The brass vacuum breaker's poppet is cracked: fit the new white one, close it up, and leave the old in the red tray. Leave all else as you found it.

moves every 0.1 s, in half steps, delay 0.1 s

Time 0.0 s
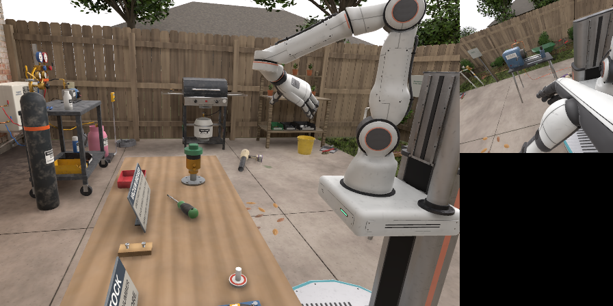C516 R569532558505564577598511485136t521485675i530648677m506649678r482650673l460647646e622456474

hold
Ri499500500m500498500
Ri497500500m500473498r500485502l500497502
Ri494500500m501437479r501441491l502469509
Ri493500499m502423446r502416458l509424494
Rm503445439r503430425l510414454
Rm502478457r502469440l506446436
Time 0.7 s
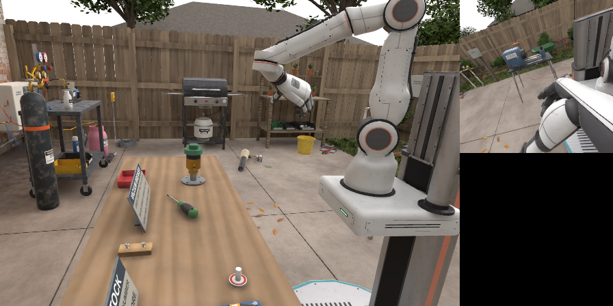C516 R569532558504564577598511485100t521484675i522644678m508567628r484562629l468569638e622456474

Rr501494471l501487452
Rm500499491r501500495l500501478
Ri500501500m500500494r501500493l501501491
R499500499500496500500t500506501i500496500
R494502497497492500500t500511501i500490500
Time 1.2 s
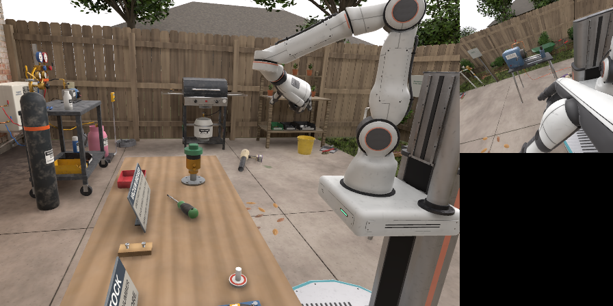C516 R569532558504564577598511486095t521486676i522642678m509562606r486557596l470555585e622456474

R489504498496484499500t500513501i500488500
R481506496494476500500t500513500i500489499
R474508495492468500500t499512500i499488500
R471510493492466500500t499512500i499495500
R469510493493464499500t500506500i500495500
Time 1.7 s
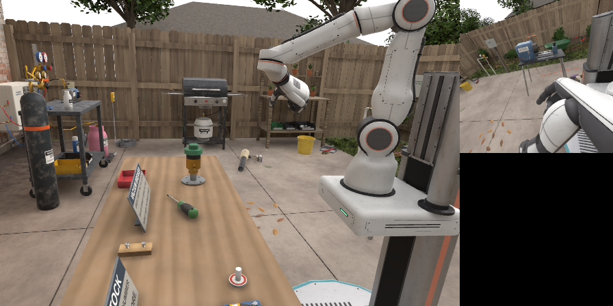C516 R562535556487568572599510509065t521507677i521623678m509562606r486557594l470555584e629456472

R469510493493464499500t500505500
R467510494492464500500t501504500i501494500m500500499r500501499
R464512494492464500500t501517500i501483500m500500496r500500496l500501497
R464512494493464499500t500504500i500496500m500500499r500500499l500501500
R463512493493464499500t499497500i499506500m500500501l500500501
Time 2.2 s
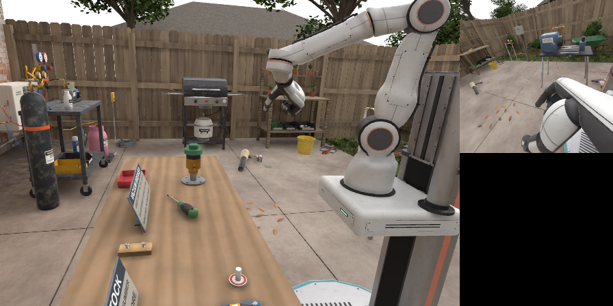C516 R551538554465573559591510541044t522521677i522610678m509562603r486557592l470556583e637458469

R463514493493464499500t499491500
R460514496494462500500t500495500
R457514496496464499500
R456514495496464499500
R454516493496462499500
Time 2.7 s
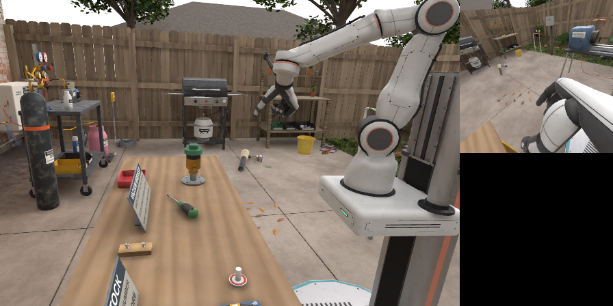C516 R539543551450576540572511569058t521512677i521621678m509562605r486557593l470555584e640459468

R454516493496464499500
R453516495499464499500
R450516495499464499500
R450516495499464499500
R447516495499464501500
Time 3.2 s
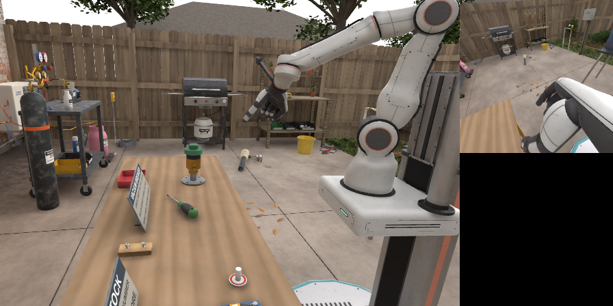C516 R525548548441579520545511589058t521512677i521621678m509562605r486557593l470555584e638458467

R446518494500462503500
R445520495501462501500
R445520495503464503500
R445520495503464503500
R445520492504464504500
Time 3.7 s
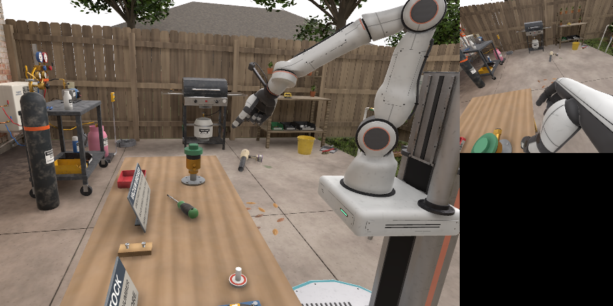C516 R511553545438578501515511598058t521512677i521621678m509562605r486557593l470555584e632457469

R443518494506466505500
R443520494506466505500
R443520494505466507500
R442520495503464508500
R442518495505464510500
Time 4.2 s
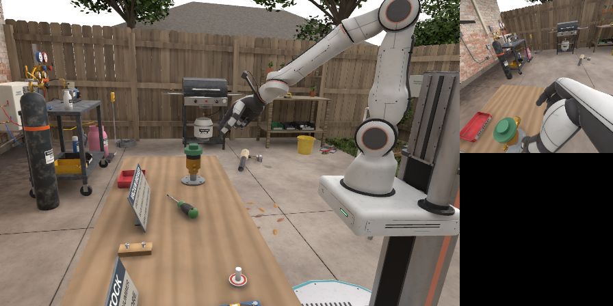C516 R493560541438576481477506597058t521512677i521621678m509562605r486557593l470555584e617456477

R445516495505466510500
R449514496505470510500
R457512499503476508500
R472508501502484507500
R486504501502492504500
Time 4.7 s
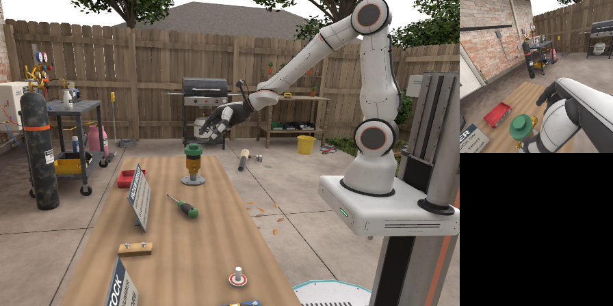C516 R481564539440573467453501588058t521512677i521621678m509562605r486557593l470555585e606458485

R496500502500498503500
hold
hold
R503498500
hold
hold
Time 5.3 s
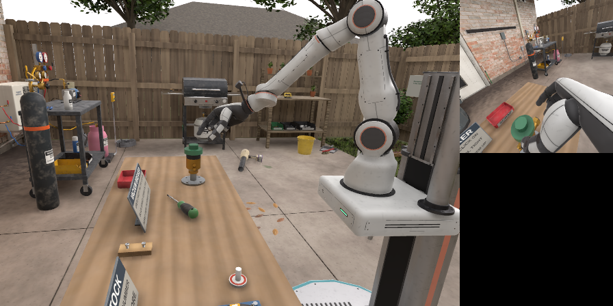C516 R480564539439572466451500587058t521512677i521621678m509562605r486557593l470555585e603458487

R503496500
hold
hold
hold
R496506496
R490514493
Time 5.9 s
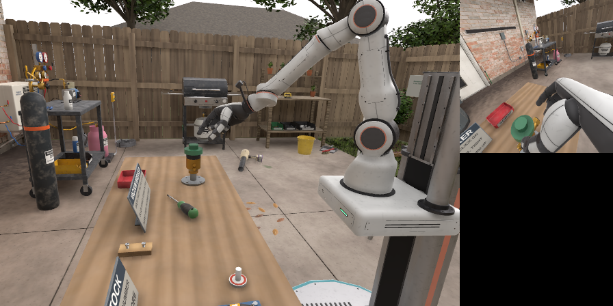C516 R480564539439572466451500587058t521512677i521621678m509562605r486557593l470555584e603459487

R478526488
R471534484
R468542481
R468542481500500500500
R474538484
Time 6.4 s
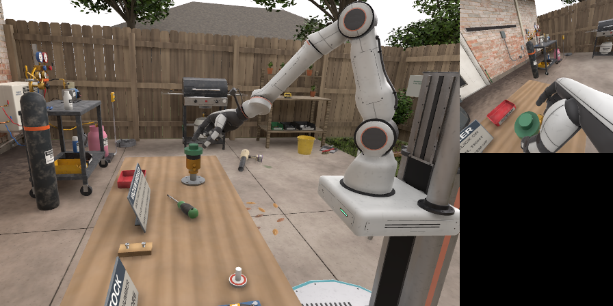C516 R473573535440572466451500587058t521512677i521621678m509562605r486557593l470555585e594462491

R483530489
R493520493
R497510497
hold
hold
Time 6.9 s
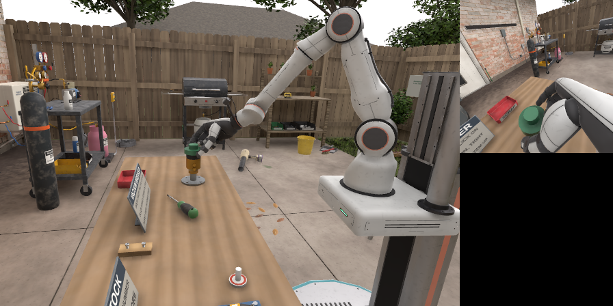C516 R469580533440572466451500587058t521512677i521621678m509562605r486557593l470555585e589464492

R501498499
Rt500507500i500494500
Rt500512500i500489500
Rt500512500i500488500
Rt500499500i500494500
Rt500511499i501492499m500500499r499501499l500500499
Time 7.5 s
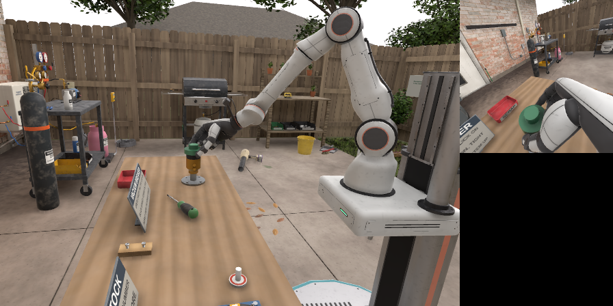C516 R469580533439572466451500587048t521517677i521611678m509562605r486557593l470555584e589464492

Rt502528496i503475496m500500495r499501496l501501496
Rt503545490i505461490r500500496
Rt503545490i505461490m500500495r500500496l501501496
Rt503549488i505457488m500500496r500500496l501501497
Rm500500496r500501496l501501497
Rm500500496r500501496l500501497
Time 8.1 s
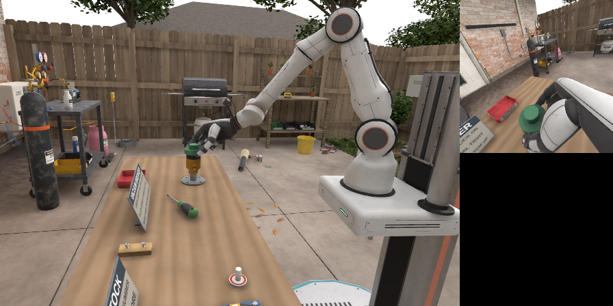C516 R469580533440572466451500587045t522519677i523609678m509562597r486558586l470557578e589464492

Rm501500496r500501496l500501497
Rm501500496r500501496l500501497
R501494501i504456488m500500496r500501496l500501497
R501490501m500501496l500501497
R501482501r499502498
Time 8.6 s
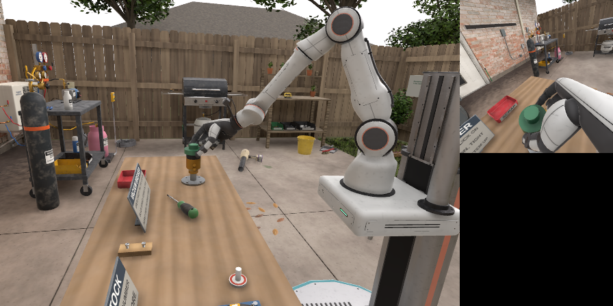C516 R469580533440572466451500587045t521520677i521609678m509563591r486559581l469559573e589464492

R501472501
R503458503
R499446507501500501500
R491446522502502504500
R481458545503506506500
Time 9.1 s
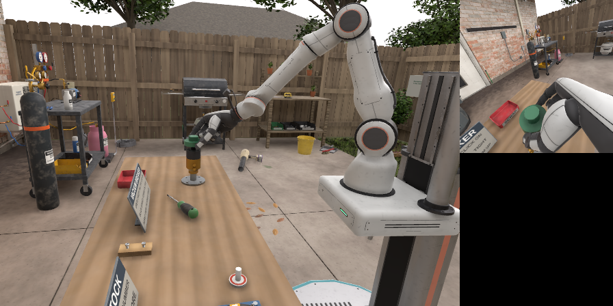C516 R468568535438571467452498588045t521520677i521610678m509563589r486560580l469559572e595461490

R470482565503508506500
R463510578502508504500
R461532584502508504500
R464550584500510503500
R469564575500510500500
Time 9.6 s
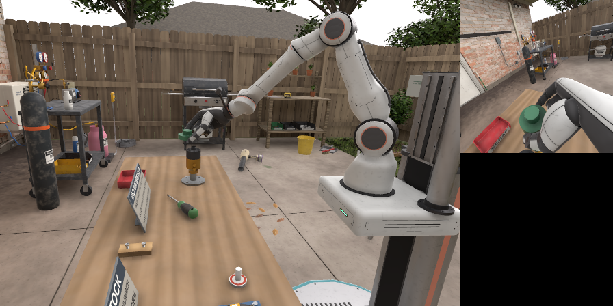C516 R458571554434570472457496590045t521520677i521610678m509563589r486560580l469559572e586466497

R471574566500510500500
R477582555500508500500
R482590543500506497500
R487594532500506497500
R492592520500506497500
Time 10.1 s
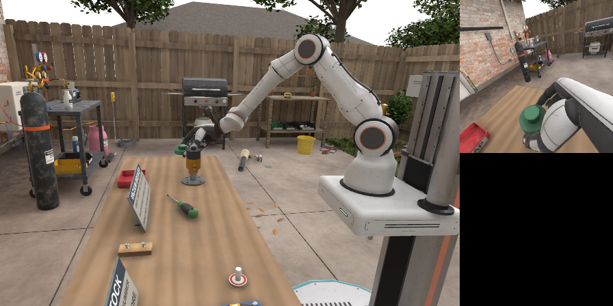C516 R451596570434571474462499593045t521520677i521610678m509563589r486560580l469559572e568484513

R499580510500506497500
R502560504500504497500
R503540500
R501522499
R503516497
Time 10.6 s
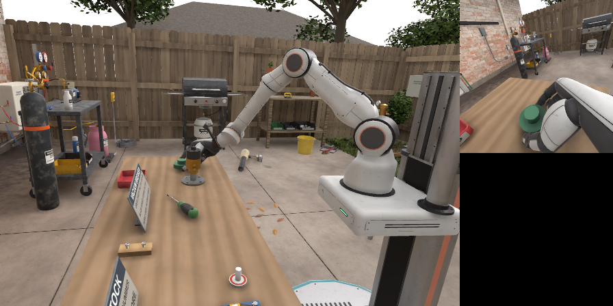C516 R450609572435572475464500593045t522520677i521610678m509563589r486560580l469559572e563491517

R503516497
hold
hold
R501506496497498497500t501525496i502477496
R501498499496498496500t499500500i500499500
R501496499t500499500i500501500
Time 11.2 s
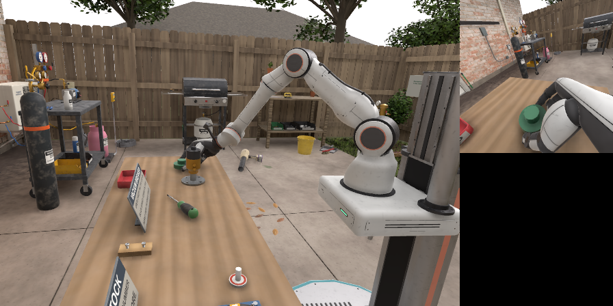C516 R450609572436572474463501593047t522519677i522610678m509563589r486560580l469559572e563491517

Rt501499500i500502500
Rt501499500i500502500
Rt501498500i500502500
Rt500493500i500509500m500499506r500499502l501498503
Rt499491500i500515500m500499508r500497509l501496505
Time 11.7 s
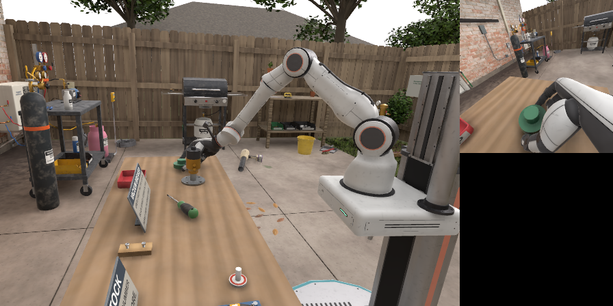C516 R450609572436572474463502593053t523514677i522615678m509563591r486560580l469559573e563491517

Rt498494500i499515500m500500508l501497508
Rt499499500i499510499m499500509r500499504l500499505
Rm499499508r500500503l501500503
Rr500500503l501500502
Rt500501500i500499500m500500502l501500502
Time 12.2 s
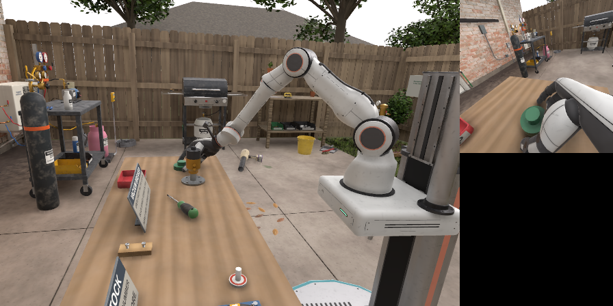C516 R450609572436572474463502593065t522510677i521630677m508561605r486557590l470556581e563491517

Ri500498500r500500503l500500503
Ri500497501r500500503
Ri500496501l500500502
Ri500496501l501500501
Ri500496500
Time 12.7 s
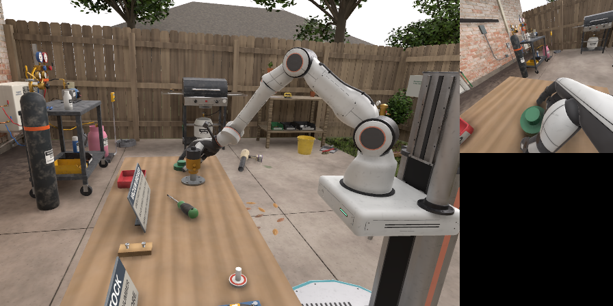C516 R450609572436572474463502593063t522510677i522626678m509562605r486557594l470556584e563491517

Ri499496500
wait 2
R503496497
R503488497
R501474499
R500450497503500500500i501499500
R501428496507502498500t500502500i501498500
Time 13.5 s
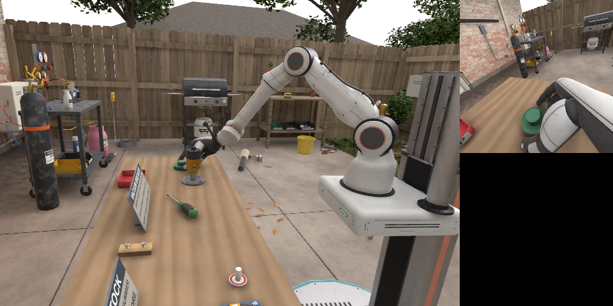C516 R450605572436572474464502593061t522510677i521623678m509562605r486557594l470556585e565488515

R501408490512500490500t500507500i501493500
R505402483516496482500t500504500i500496500
R507404474516494480500t500510500i500490500m500500499r500500499l500500499
R510416466515494478500t500501500i500498500m500500501r500500501l500500501
R514424453512490475500t500503500i500495500m500500501l500500501
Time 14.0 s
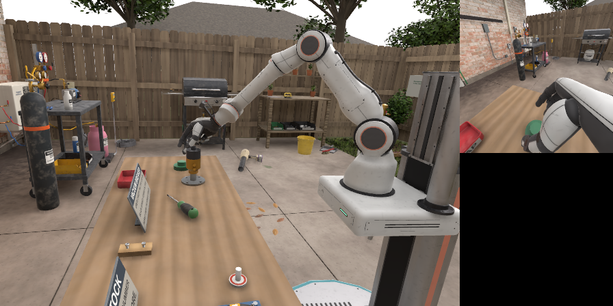C516 R451584569444581481462495592051t522516677i521616678m509562605r486557593l470556584e573477506

R520428434512486473500t500507499i500492499m501500500r500500499l501500500
R527440421510484468500t501524497i502475496m500500496r500500496l501500496
R531456417507484466500t500501500i500501500m500501500r500499500l501500500
R531474414507484466500m500500501r500500501l500500501
R529486413510486466500r500500502
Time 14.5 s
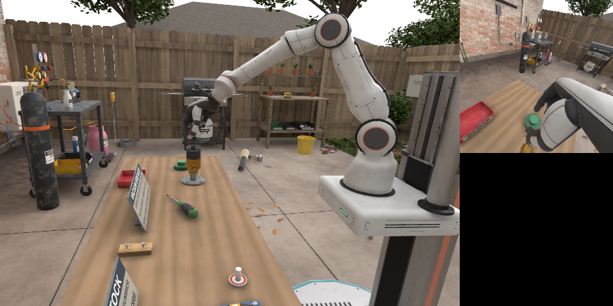C516 R460567550472595486450498586032t522529676i522603677m509562604r486557593l470555584e583466491

R527500421513490468500
R524512433516494471500
R521516448515496475500
R513516466511496483500
R506512481505498488500
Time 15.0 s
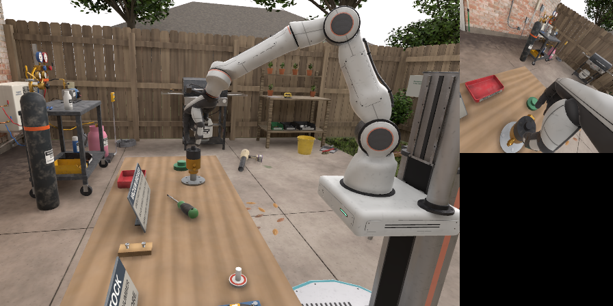C516 R467569533497600499444499583044t522521677i521611678m509562605r486557594l470555585e583465484

hold
hold
hold
R503508503
R502520504
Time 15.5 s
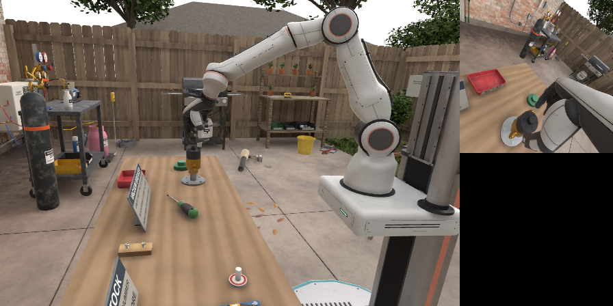C516 R468570532500600500444500583044t522521677i521611678m509562605r486557594l470555585e581466484

R502532507
R502538507
R502530504
R503518500
hold
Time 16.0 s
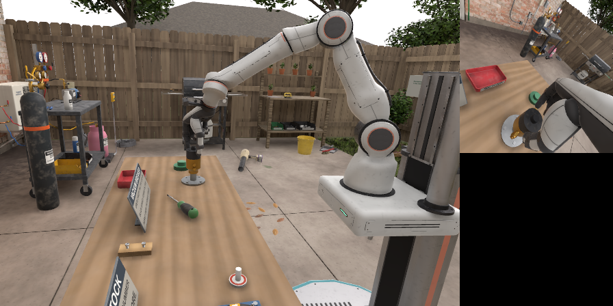C516 R467579533501600500444501583044t522521677i521611678m509562605r486557594l470555585e578467486

hold
hold
Rt500505500i500497500
Rt500511500i500492500
Rt500514500i500488500
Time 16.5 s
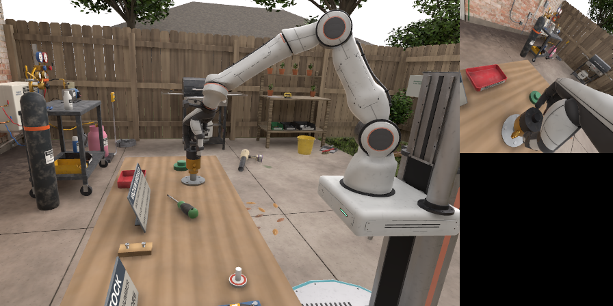C516 R467579533500600500444500583039t522525677i521608678m509562605r486557594l470555585e578467486

Rt500501500i500497500
Rt500510498i501494499m500500498r500500498l500500499
Rt502526494i503478495m500500496r500500496l501500496
Rt504543488i505463488m500500495r500500496
Rt504544487i505462487m500500495r500500496l501501496
Rt504547486i505459486m500500496r500500496l501501496
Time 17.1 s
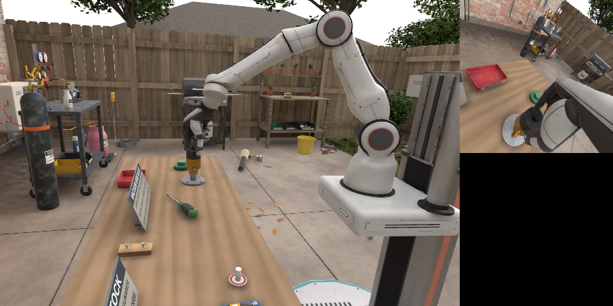C516 R468579533500600500444501583032t522528676i522601677m509562600r486557590l470556581e578467486

Rm500500496r500500496
R499498501m500500496r500501496l500501497
Rm500500496r500501496l500501497
Rt505547485m500500496r500501496l500501497
R500498503501496501500m500500496r499501497l500501497
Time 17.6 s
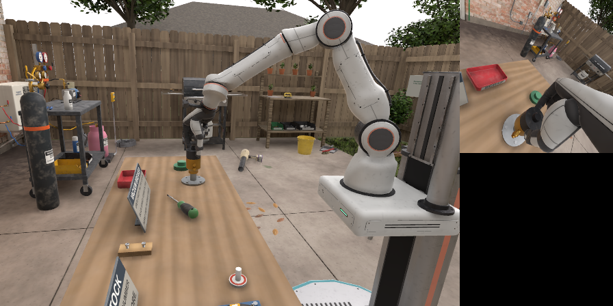C516 R468579533501600499444501583032t521528677i521601677m509562594r486558583l470557576e578467486

R500498503501480501500
R500498503501462501500m500501497r499502498l500501498
R500498503499454501500
R499496501499454501500t498546485m500502499r500502499l500501499
R499496501500458503500r500502499
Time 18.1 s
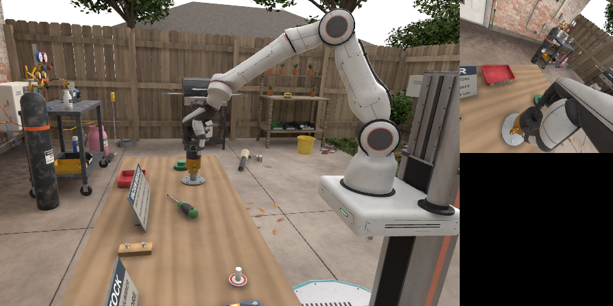C516 R468580533501600499424501565032t528529677i520601677m509563589r486559580l469559572e582466488

R500496500500464503500
R499496501500466503500t495546486
R499496501500466503500
R499496501499466501500
R500498503499466501500
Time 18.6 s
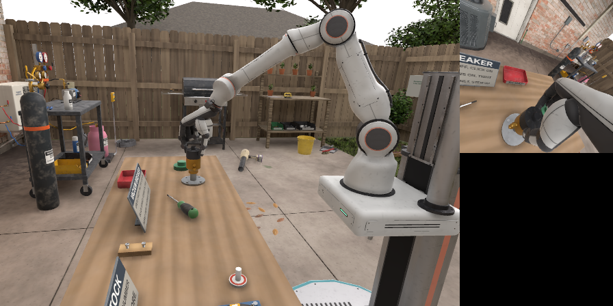C516 R468580533501600501407501537032t524529677i520601677m509564589r486561579l469560572e583466491

R500496503497466503500
R500496503499464504500
R502496504500464503500
R502496504499464501500
R500496506499466501500t499533492i505470492
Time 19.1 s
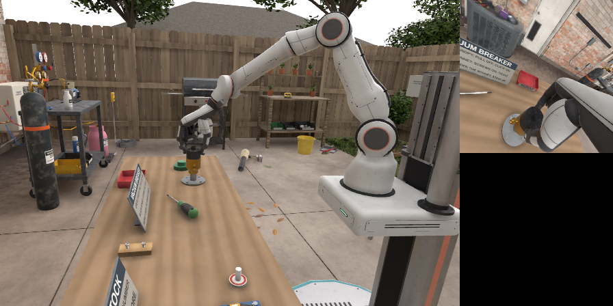C516 R468580533501600501400501504032t522529677i520602677m509564589r486561579l469560572e581468495

Rt500509499i502491499
R502496504500494503500t500499500i500501500
Rt500499500i499501500
Rt499499500i499502500
Rt499498500
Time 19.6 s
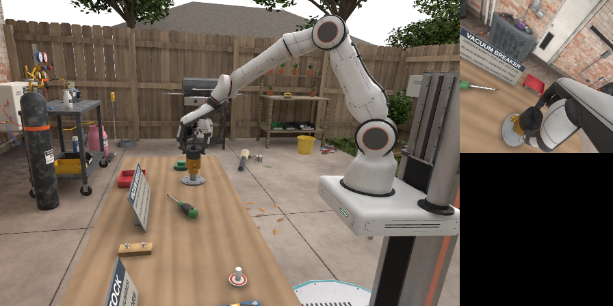C516 R468579533500600500400500492036t523526677i520604678m509564589r486561579l469560572e580469497

Rt499494500i500506500m500499503r500499502l500499502
R501498499t500490500i501511500m500499508r500498506l501498505
Rt500492500m500499508r500498505l502496506
Rt500496500m500500509r500498509l501499505
Rm500499508l500500505
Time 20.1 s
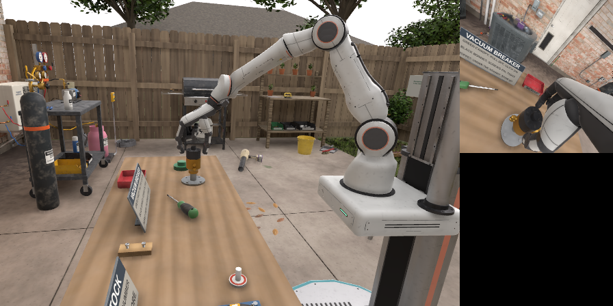C516 R467579533500600500400500492050t522517677i521614678m509563597r486559585l470556577e580469497

Rt499501500m500499507r500499507l500500504
R500498500t500501500r500500503
R493496496r500500502l501500502
R484496496500502500500r500500501l501500502
R476496511500508500500
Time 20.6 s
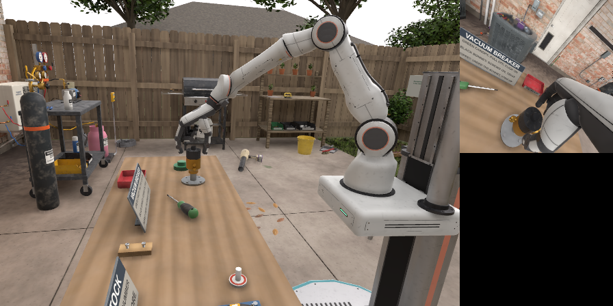C516 R466579533500600500400500493050t521518677i521615678m509562605r486557593l470556583e579469497

R471496528500514500500l500499501
R466498534500518500500l500499501
R459498527501518501500t499509499
R452496510501518501500t501512499
R452496493501518501500t505513500
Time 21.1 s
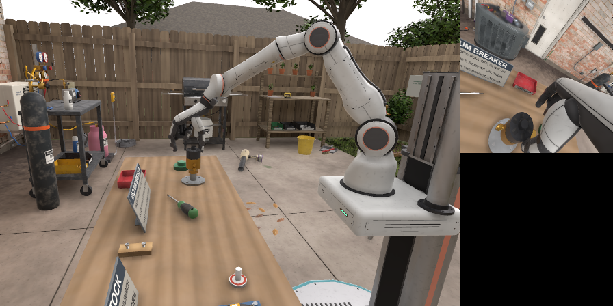C516 R457579540501600500400501506057t515511676i521615678m509562605r486557594l469555584e573474499

R458496475500520503500t510512500
R473498461499522501500t514509501
R497498453500522500500t515501501
R515500457501520501500t512492502
R533500468501520501500t507487502
